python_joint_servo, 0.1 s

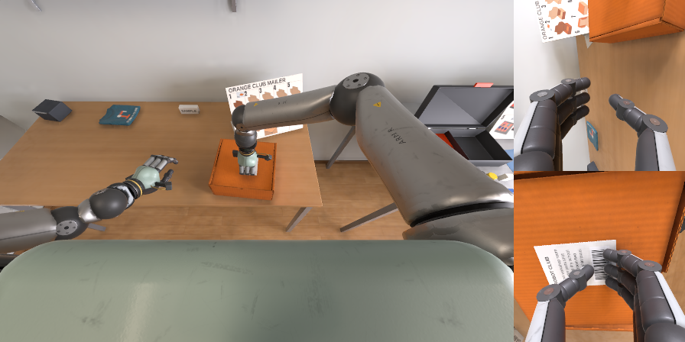R joints 86 -1 -117 77 -62 -1 -6, 517 40 953, 6 0 -100, -99 9 -6, 13, tips 0 -17 145, 23 14 146, 0 14 147, -23 15 146. L joints -6 96 -52 136 27 -27 67, 448 329 1075, 80 -21 -56, -54 14 -83, 26, tips 0 23 145, 23 -21 146, 0 -21 147, -23 -21 146. Torso joints 913. Base. Head 0 60. Camera 120 3 1623, 49 0 -87, 0 -100 0
right.servo_j([1.502, -0.016, -2.037, 1.341, -1.088, -0.025, -0.102])
right.gripper.move(0.013)
right.move_thumb(0.000, -0.017, 0.145)
right.move_index(0.023, 0.014, 0.146)
right.move_middle(0.000, 0.014, 0.147)
right.move_ring(-0.023, 0.015, 0.146)
left.servo_j([-0.099, 1.674, -0.914, 2.371, 0.463, -0.474, 1.177])
left.gripper.move(0.026)
left.move_thumb(0.000, 0.023, 0.145)
left.move_index(0.023, -0.021, 0.146)
left.move_middle(0.000, -0.021, 0.147)
left.move_ring(-0.023, -0.021, 0.146)
torso.move(0.913)
base.move(0.000, 0.000, 0.000)
head.move(0.001, 1.051)

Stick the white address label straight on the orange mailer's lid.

right.servo_j([1.496, -0.017, -2.041, 1.333, -1.082, -0.026, -0.107])
right.move_thumb(0.000, -0.016, 0.145)
right.move_index(0.023, 0.015, 0.147)
right.move_middle(0.000, 0.014, 0.146)
left.servo_j([-0.097, 1.672, -0.911, 2.370, 0.457, -0.475, 1.180])
